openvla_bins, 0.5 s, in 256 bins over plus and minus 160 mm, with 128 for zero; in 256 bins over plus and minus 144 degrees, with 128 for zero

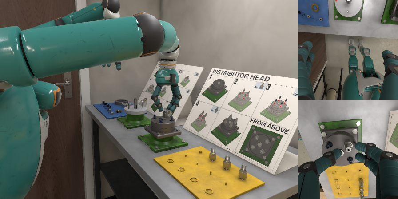R 63 29 841, -2 97 25, 90 -8 43, 25, tips 0 -22 145, 12 21 146, -12 21 147. L -156 -145 934, -2 97 24, 49 22 -85, 126, tips 0 75 145, 12 -74 147, -12 -74 147. Base. Camera 355, 2 -97 -23

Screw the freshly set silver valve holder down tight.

126 140 135 128 123 127 51 128 128 128 128 128 128 128 128 128 128 128 128 128 128 128 255 128 128 128 128 128 128 128 128 128 128 128 128
